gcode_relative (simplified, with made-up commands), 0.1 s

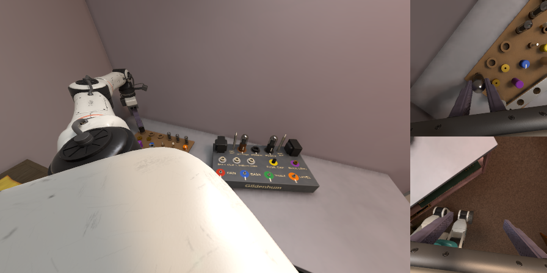R 330 -260 1093, 0 0 -100, 0 -100 0, 128. L 83 837 884, 1 0 -100, 2 -100 0, 31. Base. Head 62 40. Camera 110 75 1333, 36 68 -64, 88 -47 0

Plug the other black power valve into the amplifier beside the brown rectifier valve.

T2 G91 G1 X1.2 Y-2.7 Z11.9 A-0.1 B0.0 C-2.5 S20.7
